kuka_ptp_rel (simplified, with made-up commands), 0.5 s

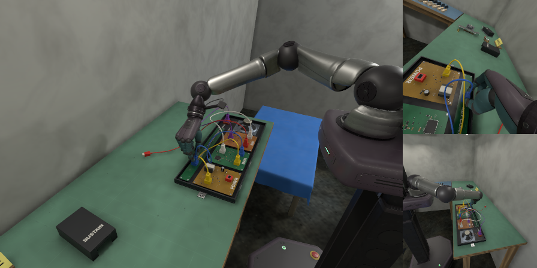R joints 56 91 70 84 -46 55 -57, 531 -2 48, -22 11 -97, 35 94 2, 2, tips 12 35 123, 16 61 125, 7 43 67, -10 42 59, -21 39 54. Torso joints 799. Base. Camera 362 635 557, 19 -82 -53, -97 -25 4

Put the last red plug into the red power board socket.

PTP_REL {A1 -0.04, A2 0.01, A3 -0.01, A4 -0.06, A5 0.02, A6 0.02, A7 -0.01}
GRIP(15.4)
SET_thumb({thumb_x -0.4, thumb_y -6.5, thumb_z 0.6})
SET_index({index_x -1.4, index_y 5.7, index_z 0.7})
SET_middle({middle_x -0.9, middle_y 0.9, middle_z 4.0})
SET_ring({ring_x 0.1, ring_y -1.8, ring_z 5.2})
SET_little({little_x 0.3, little_y 0.7, little_z 3.1})
